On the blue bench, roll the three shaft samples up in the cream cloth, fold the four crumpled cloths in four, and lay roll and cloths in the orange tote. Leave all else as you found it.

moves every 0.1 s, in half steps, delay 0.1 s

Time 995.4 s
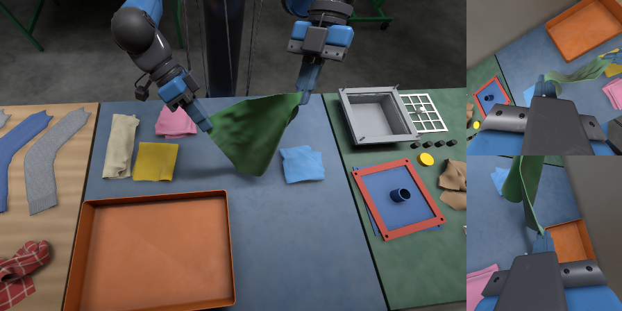C567 R492609313554570454495448415002e445591415 L540585314486576436421531554002e553591414

R493490509498506512500 L505508507497526486500
R494490511498506512500 L506510509497526488500
R494490511498506512500 L506510510497526488500
R492490512499508513500 L506510510497524486500
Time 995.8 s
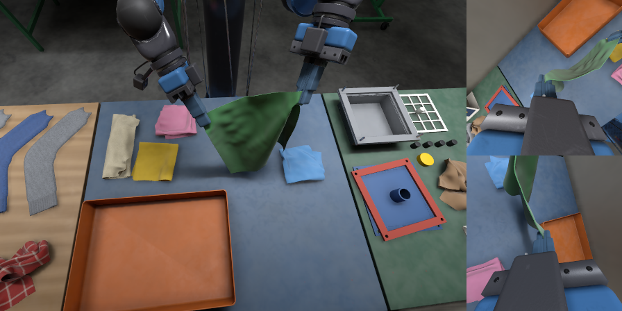C567 R491607315547573451495447416002e445591416 L541587315482575437435539565002e553591416

R491488514497508514500 L505512513497524486500
R491488516498508516500 L506514515497526486500
R491488516498508516500 L506516515497526486500
R493486516498508516500 L506516515497524486500
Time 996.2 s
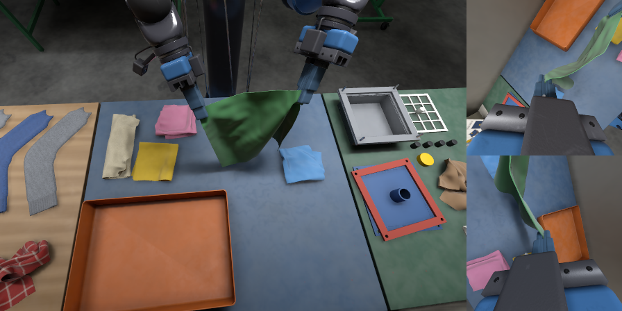C567 R489605318536577447496445417002e444591418 L542589318477576439453546575002e553591419

R494488517498510516500 L506516515497524486500
R492488518498510516500 L506516515497526486500
R492488518498508516500 L506516515499526486500
R494486517498508516500 L503518518499524487500
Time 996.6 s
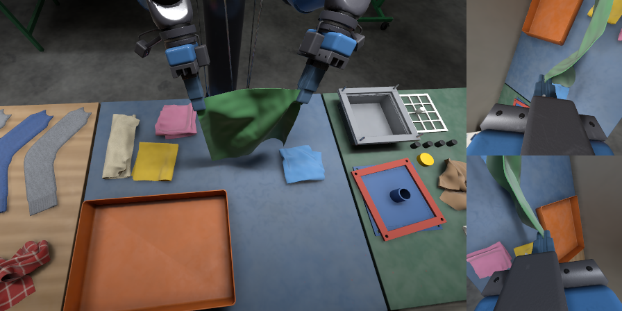C567 R487602321522580444497443418002e443591419 L543593321474577441473552581002e552590423

R494488517497508514500 L503518518497522488500
R496492512499506509500 L502510510497514493500
hold
hold
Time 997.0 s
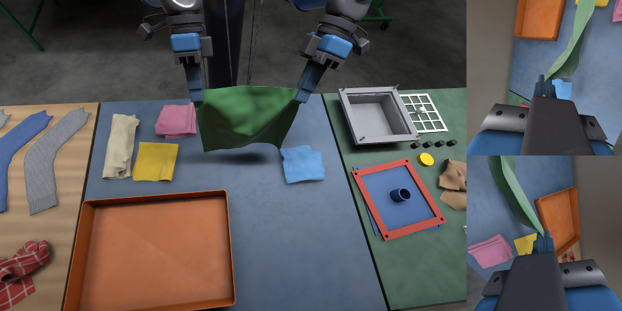C567 R486600325511581442498442419002e442591419 L544596324471578444490555583002e552590426

hold
hold
R498496505500502504500 L502504506500508496500
R498492512497504508500 L502510510499516492500
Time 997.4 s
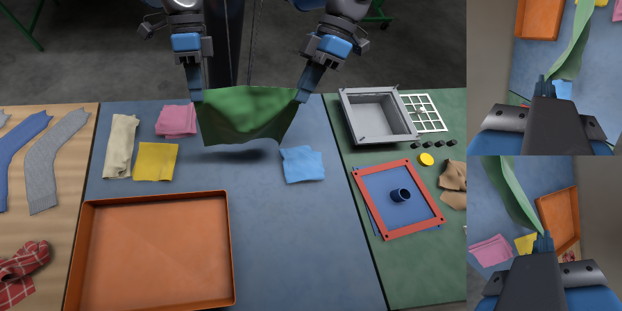C567 R486600325510581442498442418002e443591418 L544596324471578445491555583002e551590426

R498492512497504508500 L502510510497514493500
R497494508499504507500 L501506508498510494500
R499496503
L500502500
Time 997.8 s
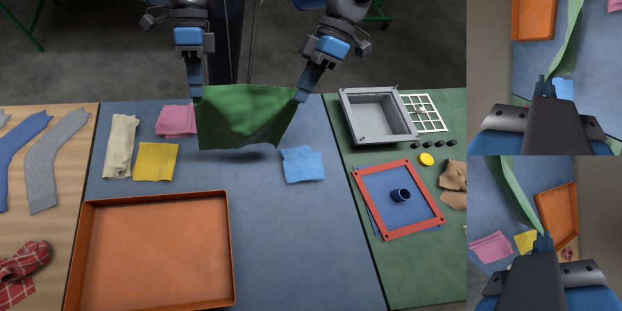C567 R485598327504580441499441419002e442591418 L544598326470579446501556583002e551590427

R500500500
hold
hold
L501498502
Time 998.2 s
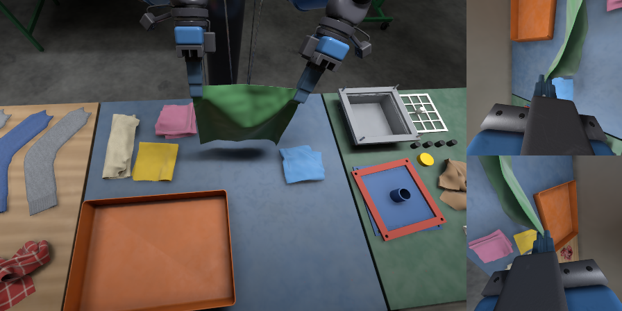C567 R486598327504581441499441419002e442591418 L544599326470579447501556583002e551590427

hold
hold
hold
hold
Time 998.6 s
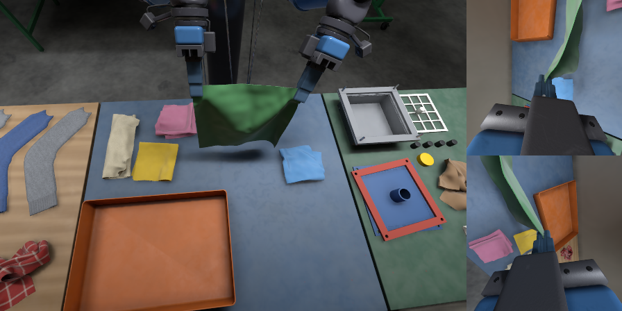C567 R486598327504580441499441419002e442591418 L544598326470579447501556583002e551590427

hold
hold
hold
hold
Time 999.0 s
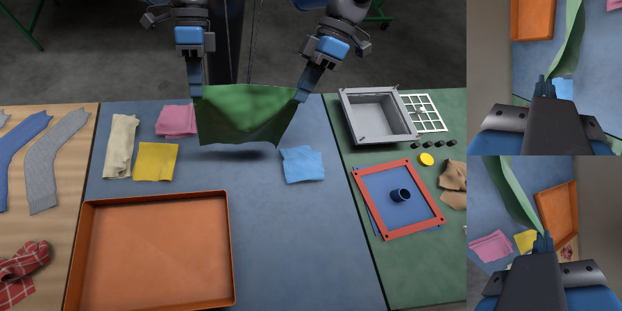C567 R486598327504581441499441419002e442591418 L544598326470579447501556583002e551590427

hold
hold
hold
hold
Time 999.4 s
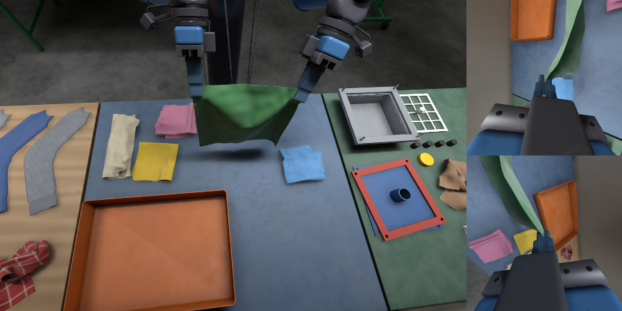C567 R486598327504581441499441419002e442591418 L544598326470579447501556583002e551590427

hold
hold
hold
hold
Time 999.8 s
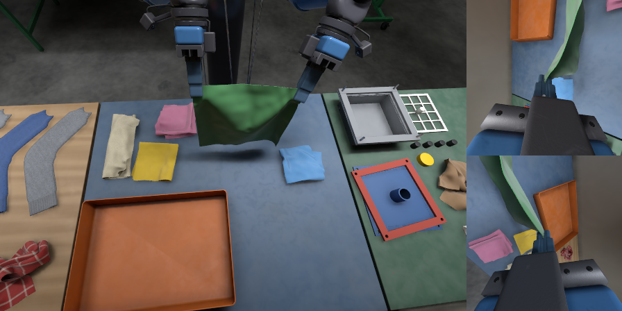C567 R486598327504580441499441419002e442591418 L544598326470579447501556583002e551590427

hold
hold
hold
hold
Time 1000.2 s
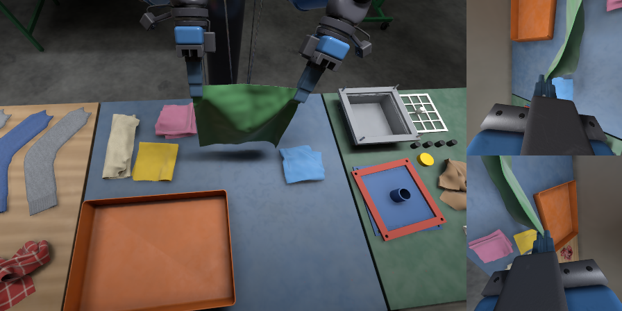C567 R486598327504580441499441419002e442591418 L544598326470579447501556583002e551590427

hold
R499502503 L501502502
R499504503503500501500 L501504504501498497500
R498506505 L502506506501496493500
R497508508501500502500 L502508506503496490500
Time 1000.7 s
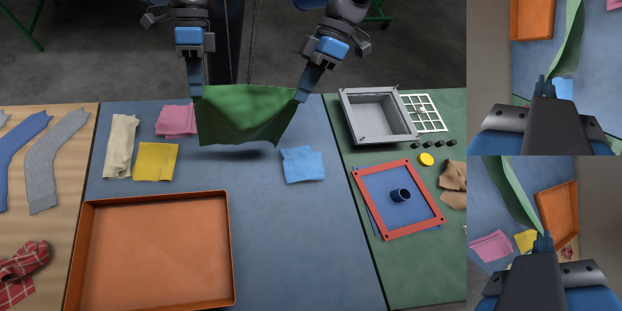C567 R485599327504581441499441419002e442591418 L545599327471580447501556583002e551590428

R497510510503502503500 L504512509503494490500
R496512510 L503514512503492490500
R496514510503502503500 L504514511504492488500
R496514510503502503500 L504512511504494488500
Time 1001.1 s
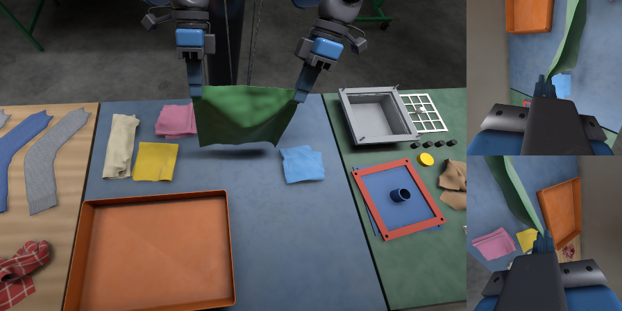C567 R485602330502582443499443418002e441591420 L545602329481583447501554584002e552589431

R497512510503502503500 L504510509503494490500
R497510508 L503508507501494493500
R498508505501500502500 L502506506501496493500
R500504504 L501506504
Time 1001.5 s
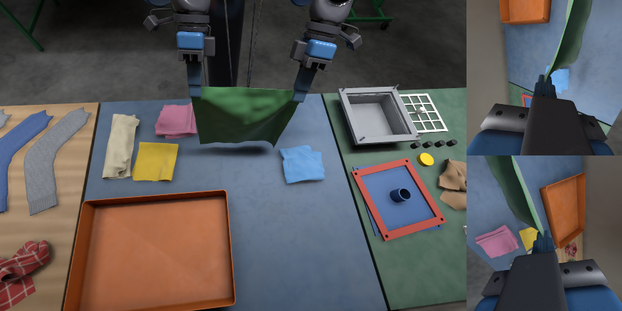C567 R484604331500583445499445417002e440590421 L546604331489585448501552585002e554589433

R499502503 L501504502501500497500
L501500502
hold
hold
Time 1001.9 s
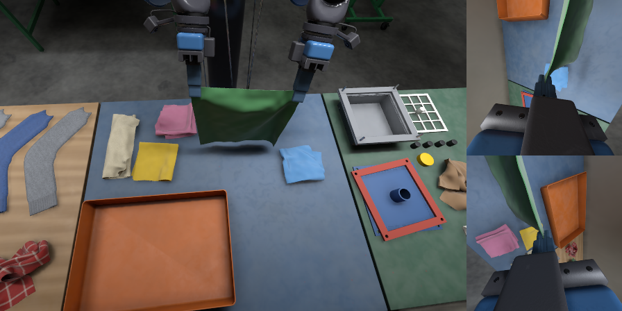C567 R484605332499583445499445417002e440590421 L546605331491585448502552585002e554588434

hold
hold
hold
hold
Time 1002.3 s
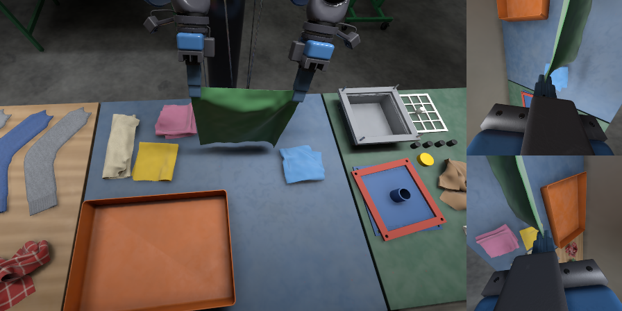C567 R484605332499583445499445417002e440590421 L546605331491585448502552585002e554588434

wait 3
R501500502502500499500 L501502502500498500500
R500502504 L501502504502496499500
R500504506503500501500 L500504506503492497500
R499506509503500501500 L500506506502490495500
R499506509504500500500 L502508510504488494500
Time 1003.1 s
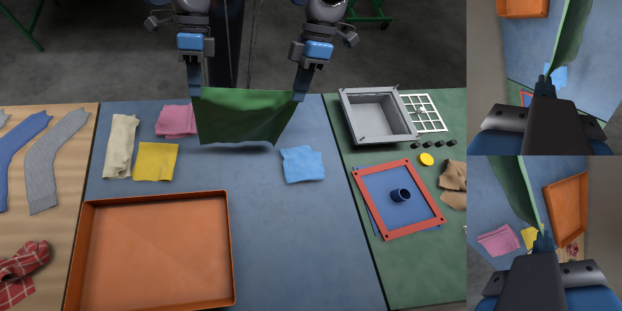C567 R484605333499584446499446416002e440590421 L546605332494586449499551586002e554588434

R498508512 L501508513506486493500
R498510512504500500500 L501510513506486493500
R498510512504500500500 L500510511506486493500
R498508512504500500500 L502508510504486494500
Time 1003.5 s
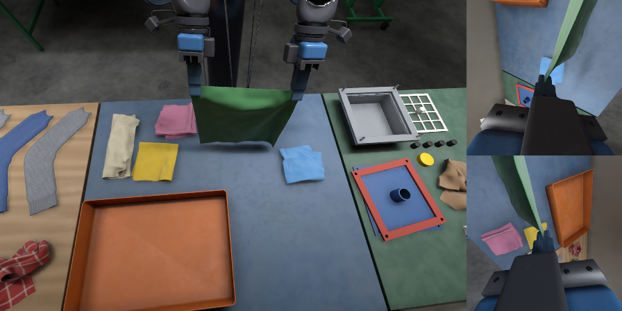C567 R483607335499586449499449414002e439590422 L547607334503588452493548587002e557588434

R499506509 L502506510505488496500
R500504506502500499500 L501504508503492497500
R500504504502500499500 L500502504501494497500
L501502502
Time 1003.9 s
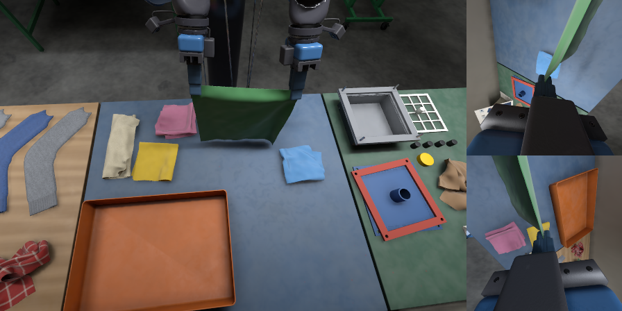C567 R483609337499587451499451413002e438590423 L547609336510589455487546588002e558588434

hold
hold
hold
hold
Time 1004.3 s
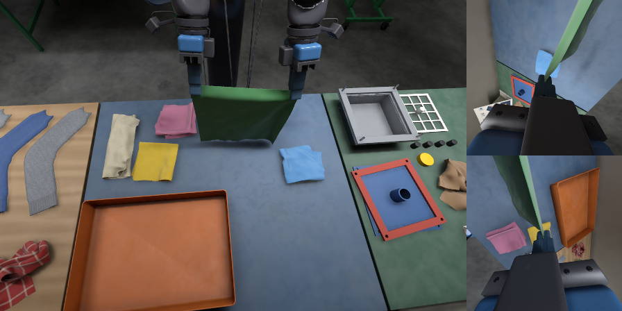C567 R483609337499587451499451413002e438590423 L547609336511589455486546588002e558588434

hold
hold
hold
hold
hold
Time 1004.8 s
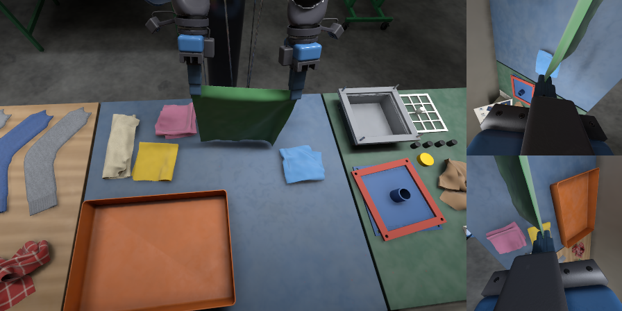C567 R483609337499587451499451413002e438590423 L547609336511589455486546588002e558588434

hold
hold
hold
hold
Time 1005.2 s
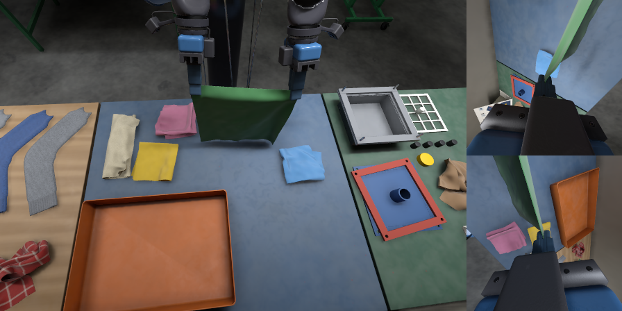C567 R483609337499587451499451413002e438590423 L547609336511589455486546588002e558588434

hold
R499504498 L499504498503502501500
R500510494503500501500 L500510494503504503500
R500516489504500500500 L499516487503506503500
R501518482504500500500 L499520481503508503500
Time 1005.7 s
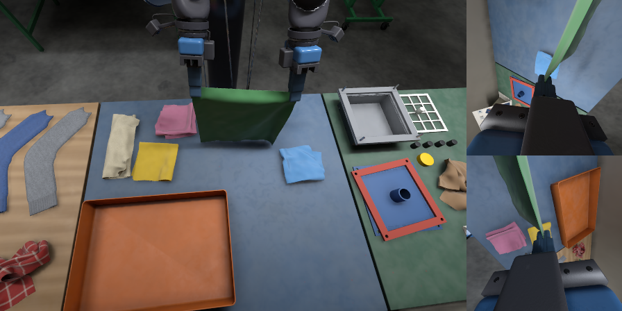C567 R483610336499588452499452412002e439590423 L547611335509589456487545589002e558589433

R500518472504500500500 L500518472503510503500
R500516463504500500500 L501516465505510502500
R501518461506500500500 L500516461506508504500
R500518461506500500500 L498518462506508504500
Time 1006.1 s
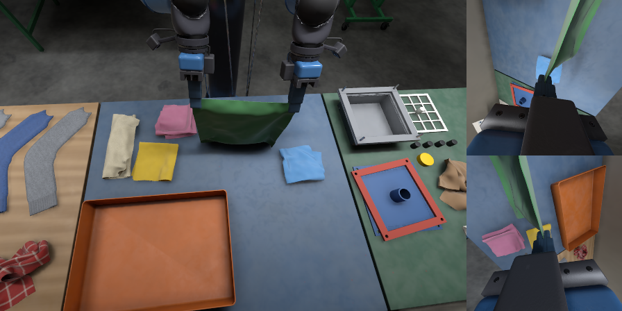C567 R483614330499589455499455411002e442591419 L547615329504591459493541591002e556590428

R500520463506500500500 L500520461505506502500
R499520464506498500500 L500520463505506502500
R499520464506500500500 L499520466506506504500
R499522466506500500500 L499522466506506504500
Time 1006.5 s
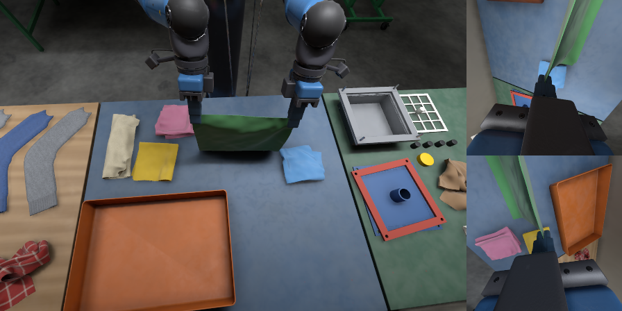C567 R483619321499592460499460408002e447591412 L547619320500593463496537593002e554591419

R499524466504500500500 L499524466506506504500
R499524466504500500500 L499526466507504501500
R499526466504500500500 L499526466507502501500
R500526468504500500500 L500524468505502502500
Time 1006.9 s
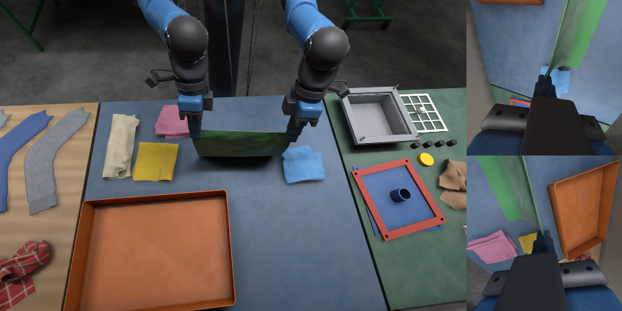C567 R483625314499593464499464407002e450590405 L546625313497595468499532595002e553591410

R500526468504500499500 L500526468505504502500
R500526468504500499500 L500526468505504502500
R500526468504500500500 L500526468505502502500
R498526468504500500500 L500526468505502502500
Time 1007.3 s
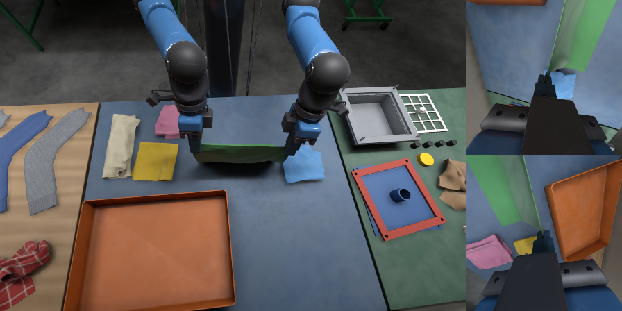C567 R483631306500594467498467406002e452589399 L546631305494596472500528596002e553590401

R498526468504500500500 L500526468505502502500
R501528470 L501528470504502500500
R501528470504500500500 L499528470504502500500
R500528472 L499528470503500503500
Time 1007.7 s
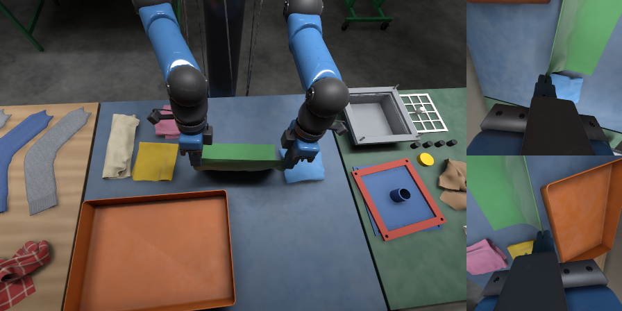C567 R483637299499595470498470405002e454588392 L546637298493597476501524597002e553589393

R499528470504500499500 L500528472503500503500
R499530470 L501530471505500502500
R499530470504500500500 L501528470504500500500
R500528472 L501528470504500500500
